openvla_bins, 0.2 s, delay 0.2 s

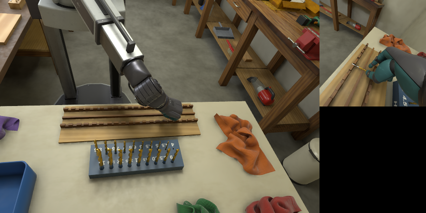R 33 28 801, -19 44 88, 98 1 21, 0, tips 20 37 122, 21 60 122, 6 29 74, -9 26 81, -17 28 71. Base. Camera 1468, 15 -64 -75

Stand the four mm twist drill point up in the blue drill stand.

128 128 128 129 128 129 0 128 128 128 128 128 128 128 128 128 128 128 128 128 128 128 128 128 128
